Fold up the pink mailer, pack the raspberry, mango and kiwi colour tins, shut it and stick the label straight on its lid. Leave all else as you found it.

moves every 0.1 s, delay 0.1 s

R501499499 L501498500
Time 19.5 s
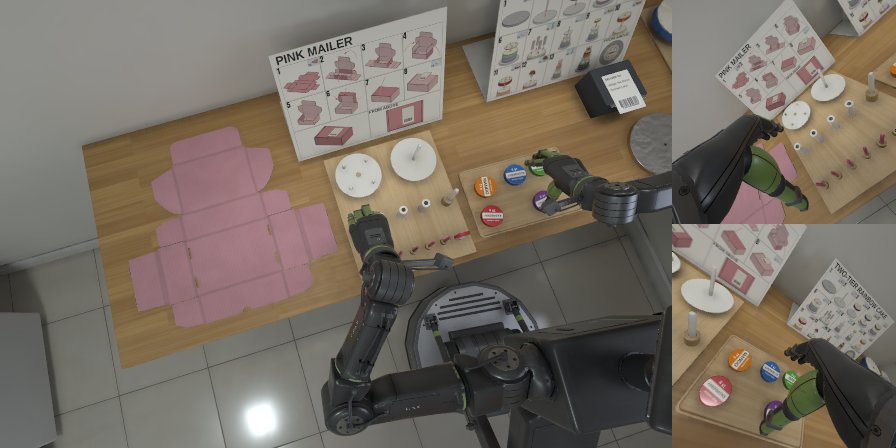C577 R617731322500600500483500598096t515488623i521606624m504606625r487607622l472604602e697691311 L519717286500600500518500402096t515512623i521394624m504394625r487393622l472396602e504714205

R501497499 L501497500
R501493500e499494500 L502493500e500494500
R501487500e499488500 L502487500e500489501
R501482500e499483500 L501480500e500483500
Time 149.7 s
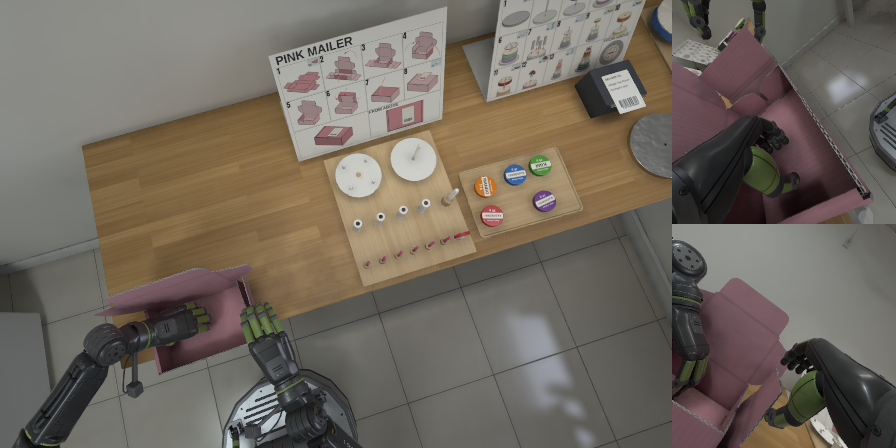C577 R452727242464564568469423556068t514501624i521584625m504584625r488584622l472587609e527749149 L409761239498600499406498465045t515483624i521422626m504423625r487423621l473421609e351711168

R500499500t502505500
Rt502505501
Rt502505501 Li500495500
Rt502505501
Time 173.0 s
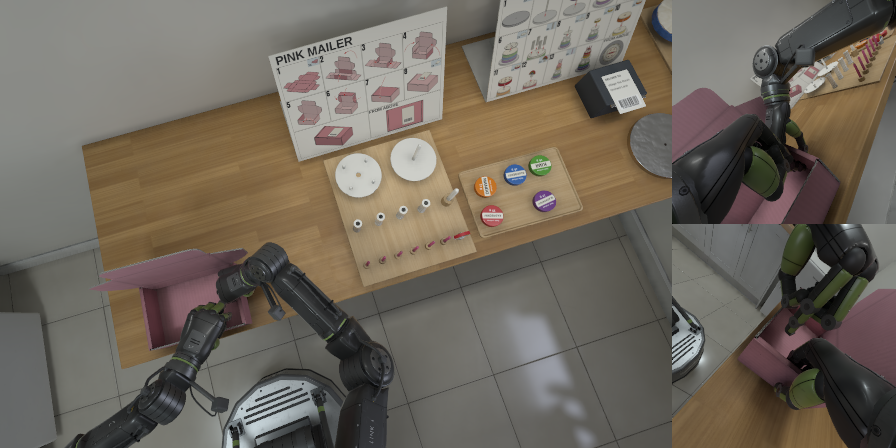C577 R441759261500600500406500465006t515538623i521560625m505559624r488561621l473559609e514720220 L432738247514591539469541414000t521457580i518456623m506456574r490460566l478461560e357724163

L448494489e459482475
L447496489e461481471
L449496489
Rt502504499m500498500 L451497490
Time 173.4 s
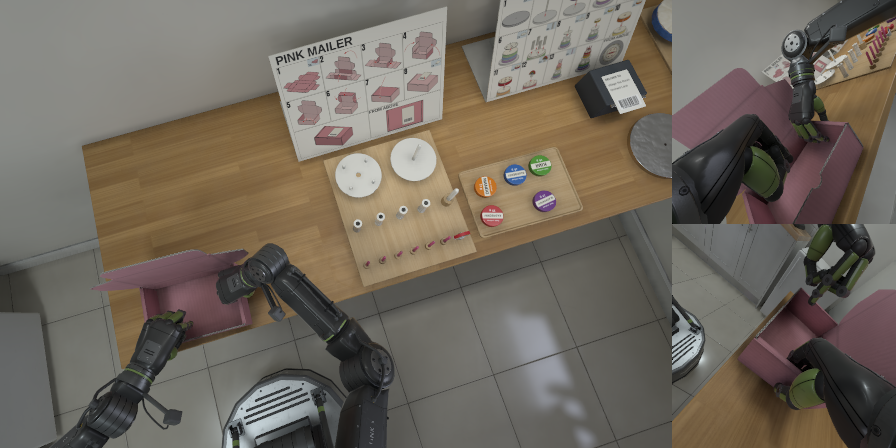C577 R441759260500600500406500465006t515538624i521560625m505558624r488561621l473559609e514719220 L412736243514591539469541415000t521457581i518456623m506456574r490460566l478461560e344718154

L456501491
L463505491
L468509491
L474509493
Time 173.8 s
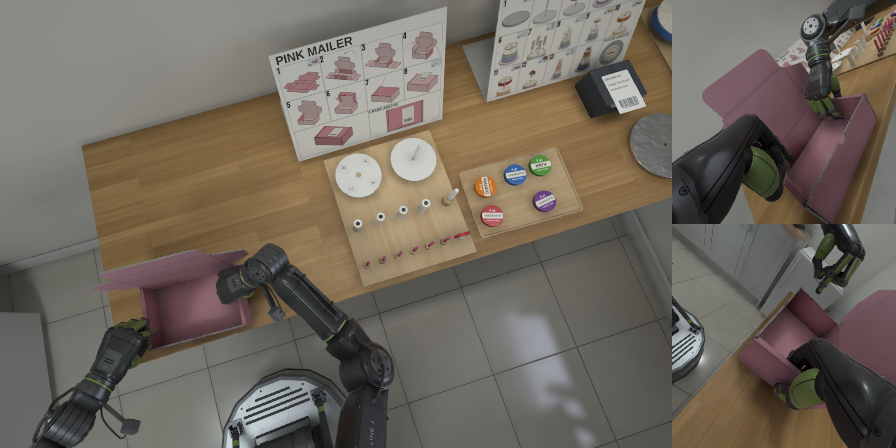C577 R441759260500600500406500465006t515538624i521560625m504558625r488561621l473559609e514719220 L392738238514591539468541415000t521457581i518456623m506456574r490460566l478461560e331709138

L486506496499499500500
hold
L501499499500500500500
hold
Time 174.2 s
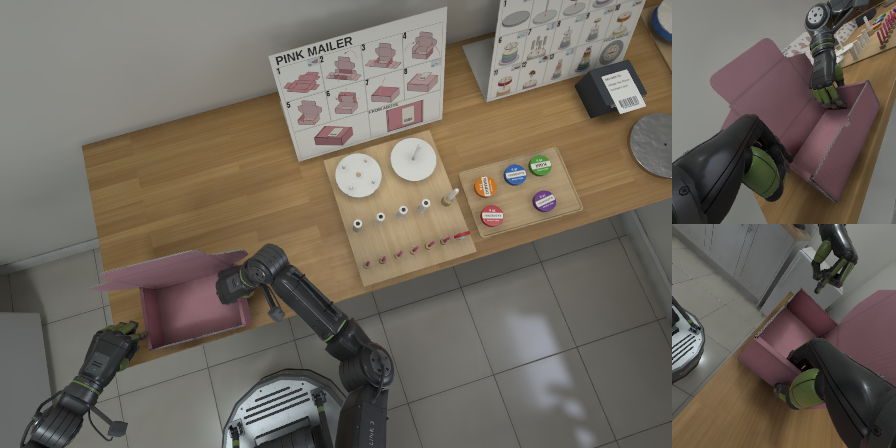C577 R441759260500600500406500465006t516538624i521560625m504558625r488561621l473559609e514719220 L388739237514591538469541414000t521457581i518456623m506456574r490460566l478461560e330708135

hold
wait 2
L502499499
hold
L502500499
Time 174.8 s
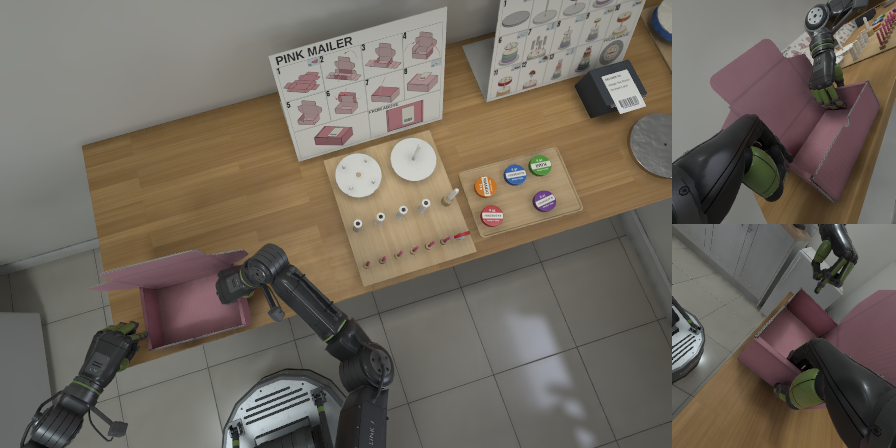C577 R441759260500600500406500465006t516538624i521560625m504558625r488561621l473559609e514719220 L388739237514591539469541414000t521457581i518456623m506456574r490460566l478461560e330708135

hold
hold
hold
L501501500
L502504500
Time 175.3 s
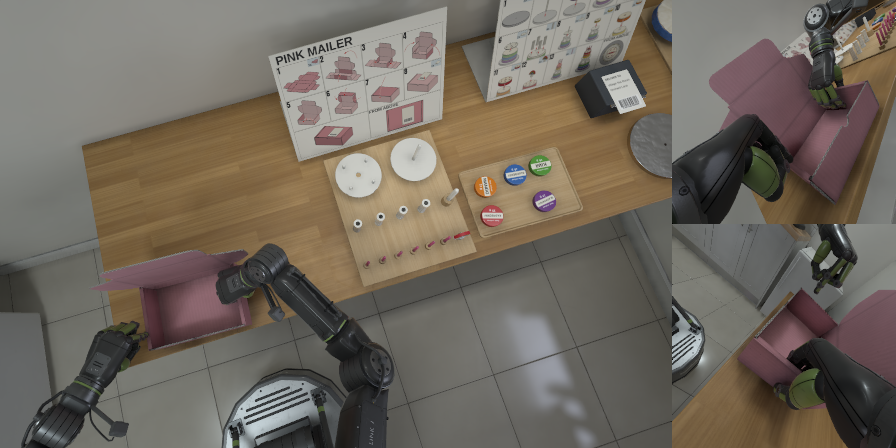C577 R441759260500600500406500465006t516538624i521560625m504558625r488561621l473559609e514719220 L388740237514591539469541414000t521457581i518456623m506456574r490460566l478461560e330709135

L502506500
L502508500
L501511499
L500512499
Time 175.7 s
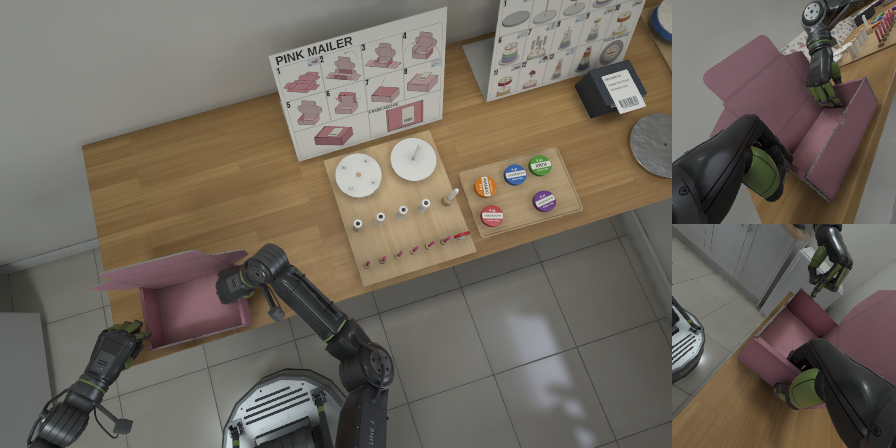C577 R441759260500600500406500465006t516538624i521560625m504558625r488561621l473559609e514719220 L389743238514591539469541414000t521457581i518456623m506456574r490460566l478461560e331710136

L501511499
L501513499i499498501
L500512499i499497501
Ri499497499 L500508500
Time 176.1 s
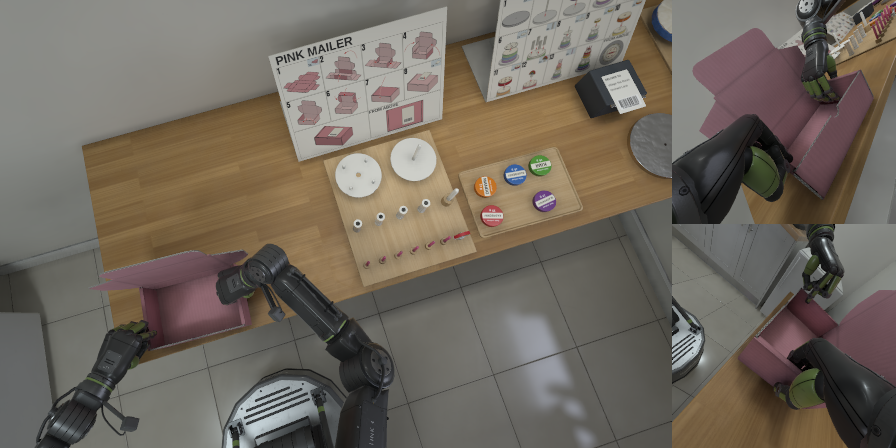C577 R441759260500600500406500465006t516538624i521560625m504559625r488561621l473559609e514719220 L390748238514591539469541414000t521456580i518454624m506456574r490460566l478461560e332713135

L500507500t500499500i499496501
hold
Ri500497499 L500506500i499496501
Li499496501
Li499496501
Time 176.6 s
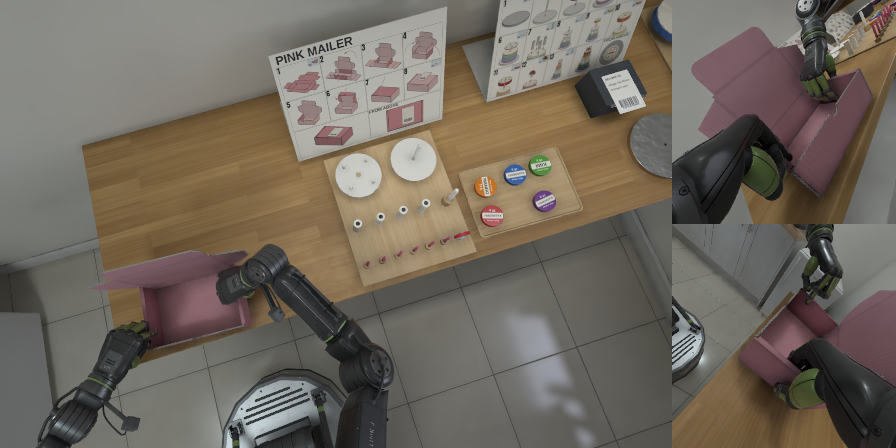C577 R441759260500600500406500465006t516538624i520560625m504558625r488561621l473559609e514719220 L390748238514591539469541414000t521455580i517452624m506456574r490460566l478461560e333713135

Li499496501
L500504500t500501501i499496501
L501497500
L502488500
L501480500
L497479498i500499500
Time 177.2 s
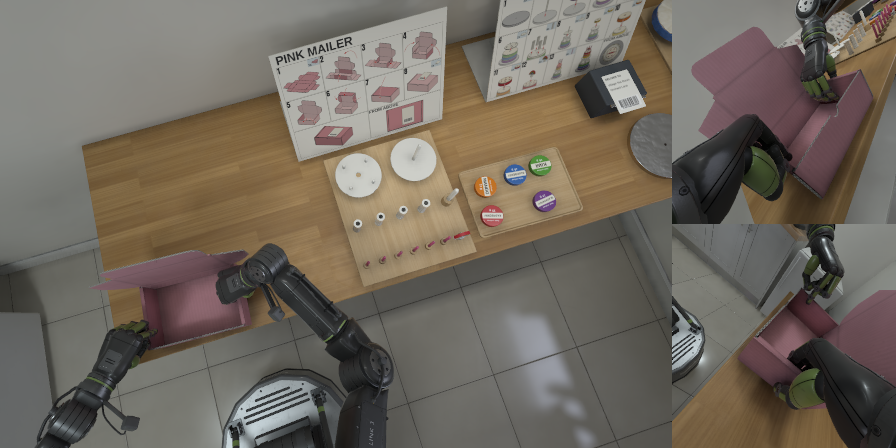C577 R441759260500600500406500465006t516538624i521560625m504558625r488561621l473559609e514719220 L390746238514591538469541414000t521456581i517451625m506456574r490460566l478461560e332712136

L495490497i500501500
Rt499504499 L495501498i500499500
L497508498i500499500
L500510499
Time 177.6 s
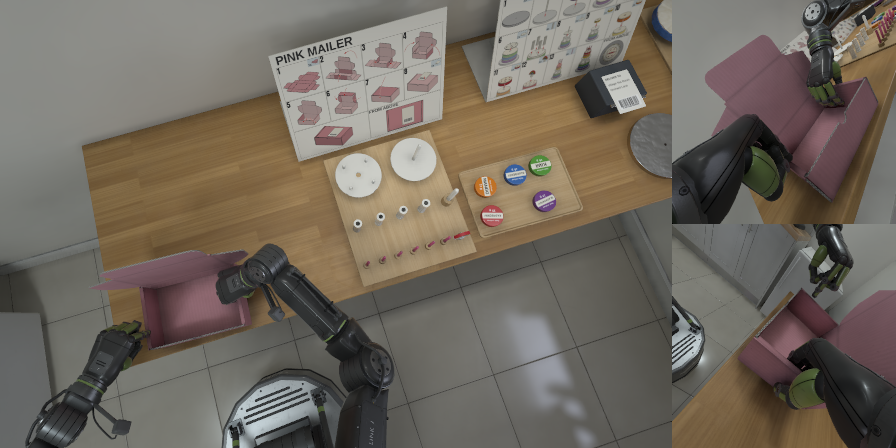C577 R441759260500600500406500465006t515538624i521560625m504558625r488561621l473559609e514720220 L388743237514591538469541414000t521456581i517453624m506456574r490460566l478461560e331710135

L501511499
L501514499i500501500
L501518499
L501520499
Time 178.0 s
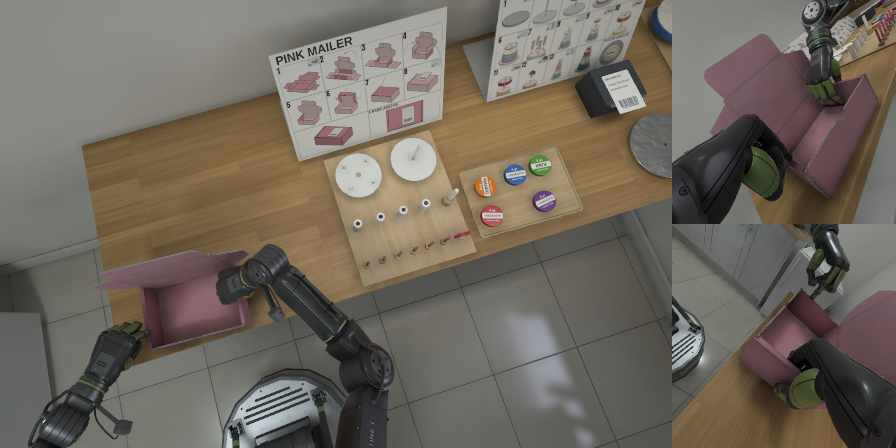C577 R441759260500600500406500465006t515538624i520560625m504558625r488561621l473559609e514719220 L388744237514590541469543415000t521456581i517453624m506456574r490460566l478461560e331712134

L501520499i500499500
hold
hold
Rt502513495i500493498m500495498r500499500l500499500 L500508499
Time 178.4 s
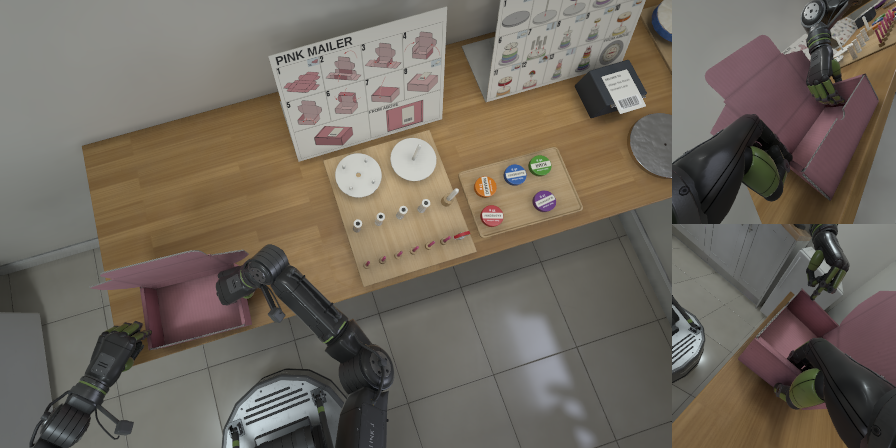C577 R441759260500600500406500465006t515538624i520560625m504558625r488561621l473559609e514719220 L388744237514590542469544416000t521456581i517453624m506456574r490460566l478461560e332712134

Rt504525488i500487495m500492496r500497499 L500496499
Rt505534482i499482493m500489495r500496499l500498499 L500484500
Ri499482492 L499474496499499500500i500502500e492484502
Rt505531483r500498500 L489474485498497500500i500502500e489481491
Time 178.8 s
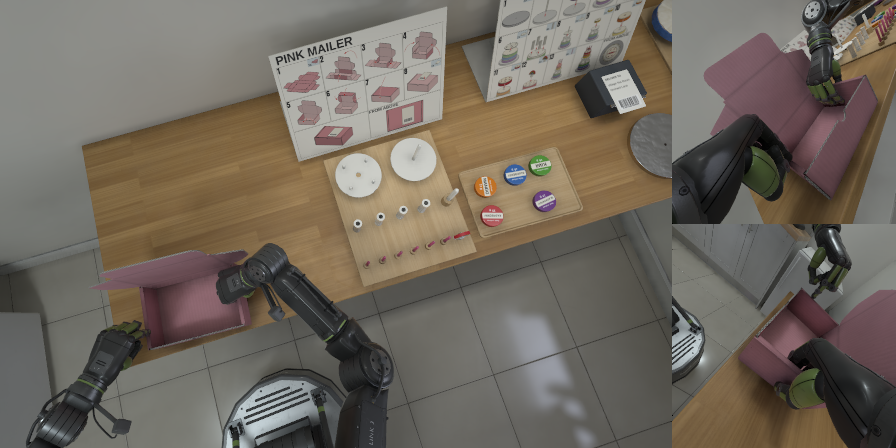C577 R441759260500600500406500465003t515540623i520559625m504558625r487558620l473558609e514719220 L388742238514591538469541414000t521456581i517452624m506456574r490460566l478461560e331710135

R502499498i500481492m501488494r501497499 L480479475497494500500i500501500e487482478
R509497501 L473484469497492501500i500499500e486480469
R518496505 L469486467496491501500
R529497509500499500500 L468487466495491501500
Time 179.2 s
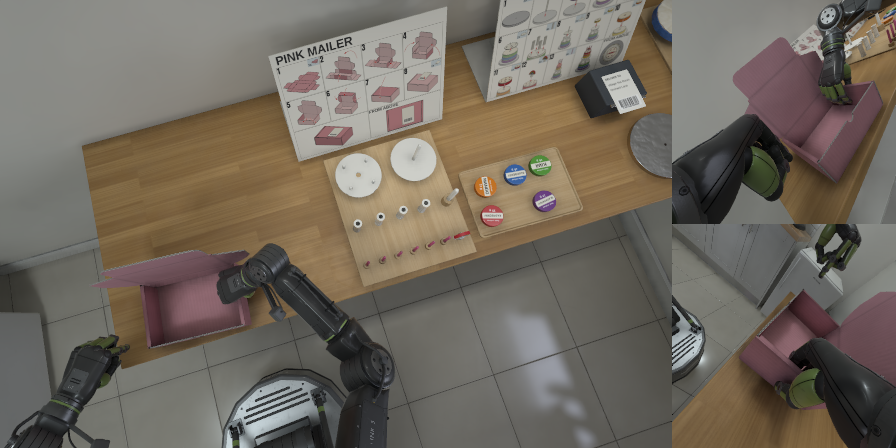C577 R443758261500600500406500465003t516541623i519559625m504558625r488557620l473557608e516719220 L378732226509593536478537410000t521456581i518454624m506456574r490460566l478461560e324699122

R537499510 L469487466495490501500i500498501
R540499511500499500500 L470487466495490501500i500498501
R540499512 L469486466496491501500
R540499512501499500500t503530484 L468487466496491500500
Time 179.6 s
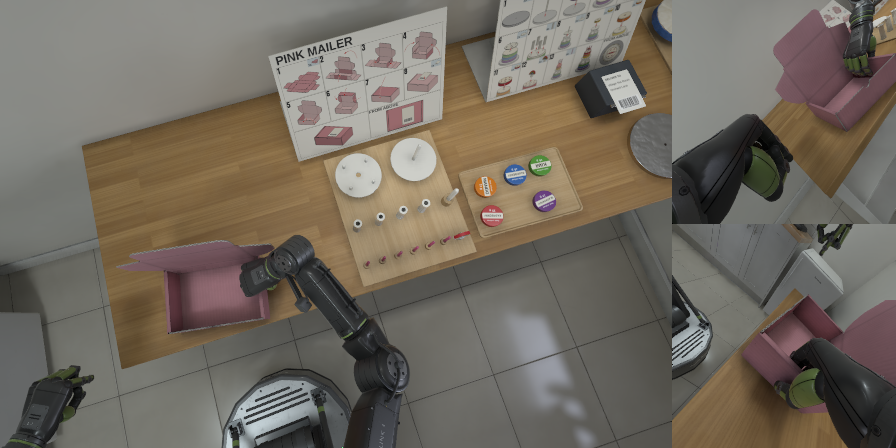C577 R456758265500600499407500464003t516541623i519560625m504557625r488556620l473557608e523718219 L365727213504595531489531406000t521456581i518453624m506456574r490460566l478461560e321688109

R540499511r499500500 L470488468496491500500
R540499512500499499500 L482492480497494501500
R539499512500498499500
R537499512m501489495r500499500 L500499500
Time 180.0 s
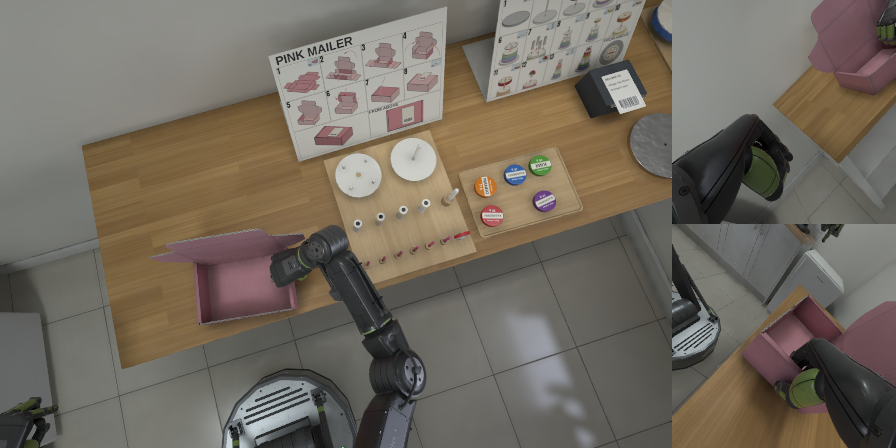C577 R476758271500600500408500462003t516541623i519560625m504557625r487556620l473557608e531714218 L353723200500596527501527404000t521456581i518453624m506456574r490460566l478461560e323674094

R534500510500499500500
R529500507500499500500
R521499505t502527486i501483493m501490495
R511498502t500520491i502487495m500492496l500501501
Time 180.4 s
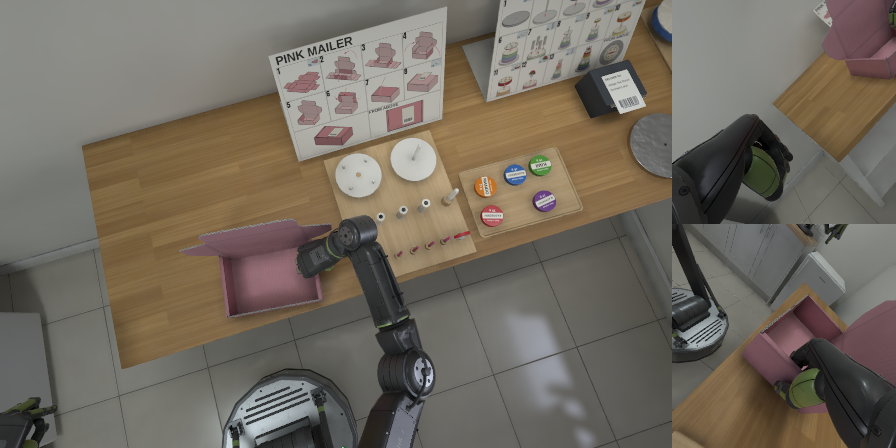C577 R489758276499600500408499460003t516541623i519560625m504557625r487555620l473557608e533711219 L353723200500597526501526403000t521456581i518453624m506456574r490460566l478461560e323674094

R504498500t499513495i501491497m500495497l500501500
Rt500505498i500497499m500498499l500500499
Rt500499500i498501500m500501500r500501500l500500499
Rt500498500i499503500m500503500r500504500l500503500
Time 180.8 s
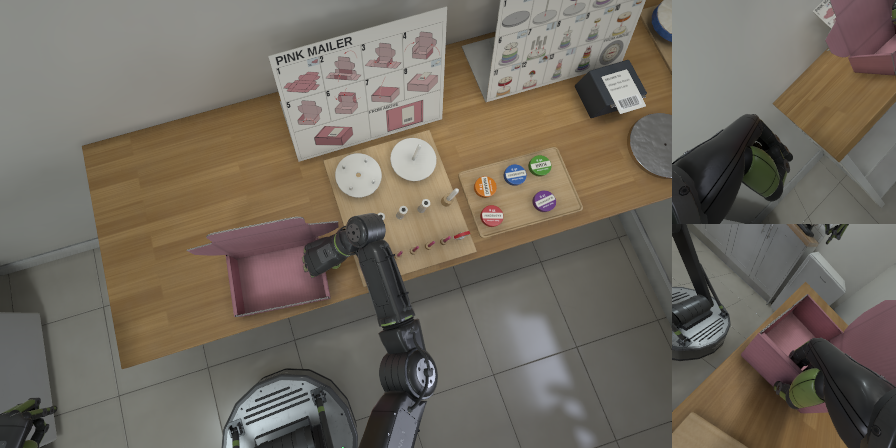C577 R491758276500600500408500461005t516539623i520561625m504558625r487555620l473557608e533710219 L353723200500597526501526403000t521456581i518453624m506456574r490460566l478461560e323674094

Rt500498500m500503500
hold
Rt500495500i500503500m500503500r500504500l499505501
Rt500494500i501501500m500503500r500504501l499506501
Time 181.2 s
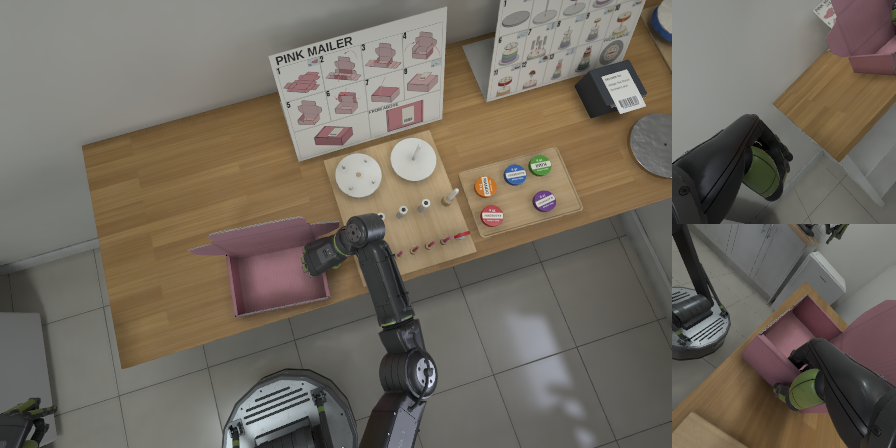C577 R491758276500600500408500460011t516537623i519563625m504561625r487559620l473560608e533710219 L353723200500596526501526404000t521456581i518453624m506456574r490460566l478461560e323674094

Rt499494501r500504501
Ri502499500
Rt499496500i501502500m500503500r500504501l500504500
Rt500497500
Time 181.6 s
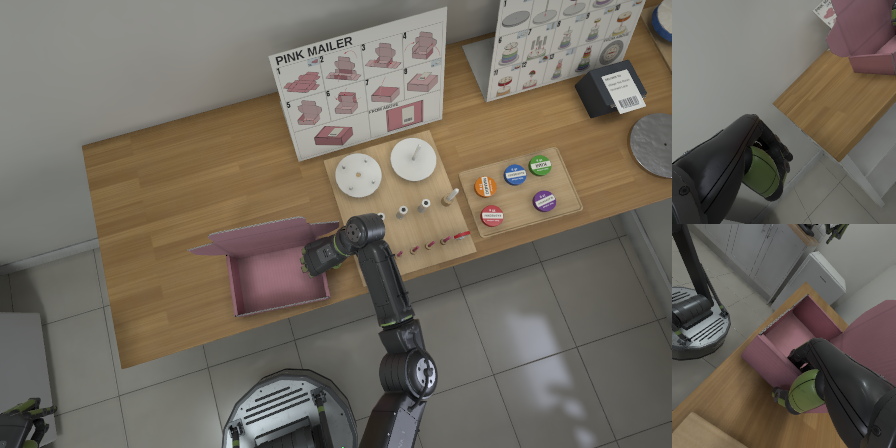C577 R491758276500600500408500460019t515530624i521564625m504564625r487564621l472566609e533710219 L353723200500597526501526403000t521456581i518453624m506456574r490460566l478461560e323674094

hold
Rr500501500
Rt500497500i500503500m500503500r500503500l500503500
hold
hold
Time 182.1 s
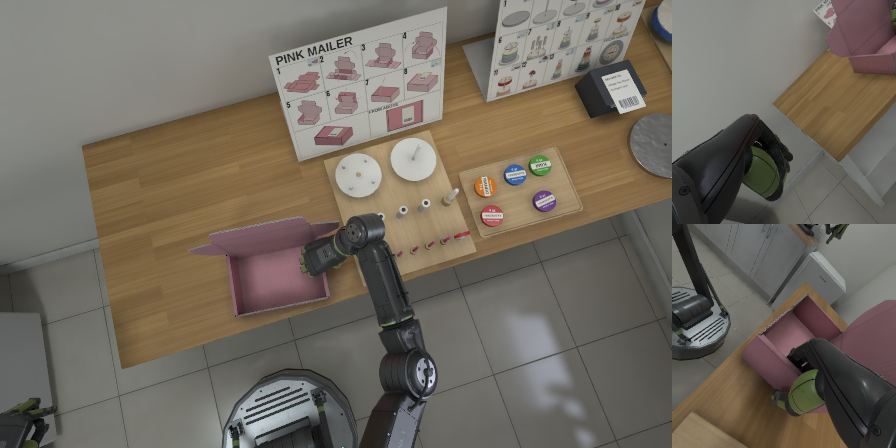C577 R491758276500600500408500460027t515526624i521568625m504568625r487568622l473571609e533710219 L353723200500597526501526403000t521456581i518453624m506456574r490460566l478461560e323674094

hold
R500497499t500499500r500501500
R500484499
R501469499t500499500i500501500m500501500r500501500l500501500
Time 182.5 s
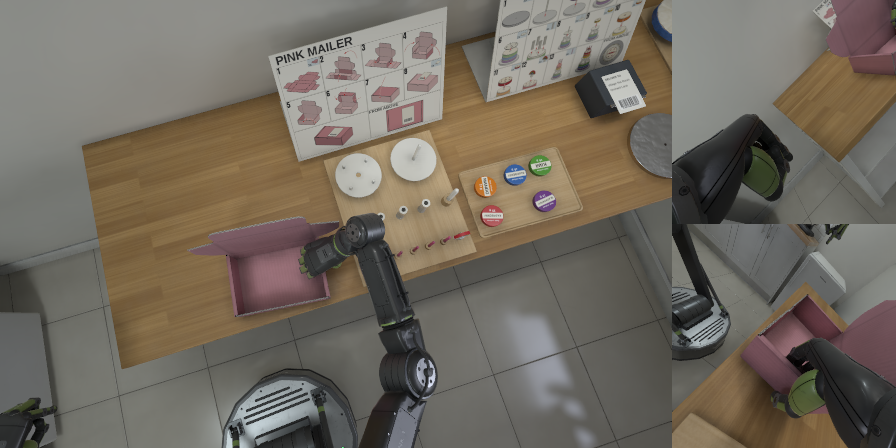C577 R491755276500600500408500460030t515524624i521569625m504569625r487570622l473572609e534710219 L353723200500597526501526403000t521456581i518453624m506456574r490460566l478461560e323674094

R501462499
R501463498t500498500i500502500m500502500r500502500l500502500e506486503
R502470496500504500500
R503477494500509500500t500496500i500504500m500504500r500504500l500504500
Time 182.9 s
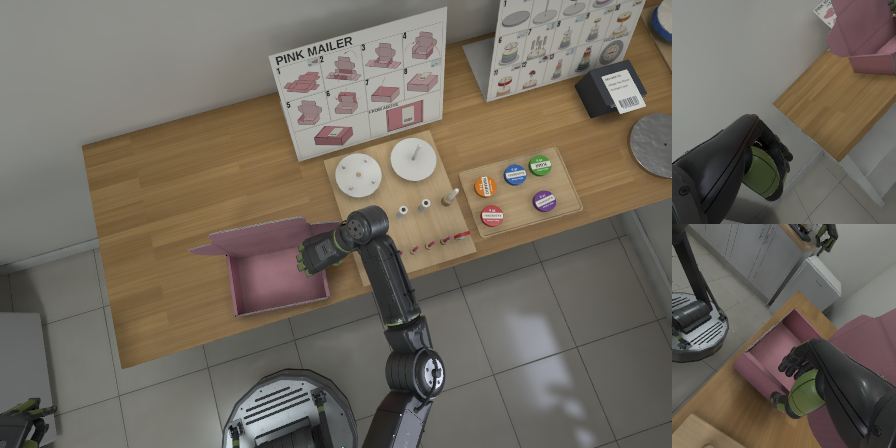C577 R491741276500600500408500461033t515523624i521571625m504571625r487572622l473574609e536706220 L353723200500596526501526404000t521456581i518453624m506456574r490460566l478461560e323674094

R504483491500512500500l500503500
R505487489500514500500t500495500i500504500m500505500r500504500l500504500
R505489488499516501500i500503500l500503500
R505490488499517501500t500495500i500504500m500504500r500505500l500505500
